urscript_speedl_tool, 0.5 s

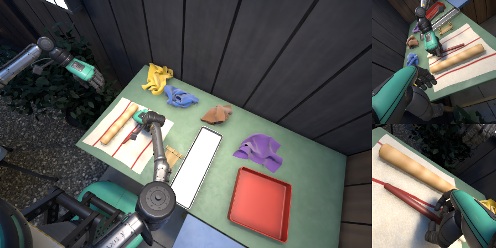R -180 794 361, 0 100 0, -75 0 66, 14, tips 17 26 107, 17 68 108, 6 44 74, -10 40 66, -21 39 60. L -403 660 493, 0 100 -1, -96 0 30, 46, tips 15 -16 124, 21 -77 125, 4 -77 125, -12 -78 122, -27 -80 109. Base. Camera 1560, 5 90 43, 100 -5 0

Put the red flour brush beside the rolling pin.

speedl(in_tool([0.000, 0.000, 0.008, 0.00, 0.00, 0.00]), a=5) # right
rq_move(218) # right
set_thumb([0.000, 0.000, 0.000]) # right
set_index([0.000, 0.000, 0.000]) # right
set_middle([0.000, 0.000, 0.000]) # right
set_ring([0.000, 0.000, 0.000]) # right
set_little([0.000, 0.000, 0.000]) # right
speedl(in_tool([0.000, 0.000, 0.000, 0.00, 0.00, 0.00]), a=5) # left
rq_move(134) # left
set_thumb([0.000, 0.000, 0.000]) # left
set_index([0.000, 0.000, 0.000]) # left
set_middle([0.000, 0.000, 0.000]) # left
set_ring([0.000, 0.000, 0.000]) # left
set_little([0.000, 0.000, 0.000]) # left
set_base([0.000, 0.000, 0.000])
